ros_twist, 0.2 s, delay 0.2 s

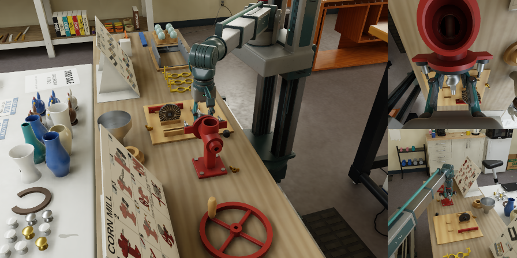R 612 568 134, 0 0 -100, 99 -14 0, 35. Base. Camera 999 1444 771, -30 -76 -58, -93 38 -1

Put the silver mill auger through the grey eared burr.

twist: {linear: {x: 0.000, y: 0.000, z: 0.000}, angular: {x: 0.00, y: 0.00, z: 0.00}}
gripper: {position: 0.000}
cmd_vel: {linear: {x: 0.000, y: 0.000}, angular: {z: 0.00}}
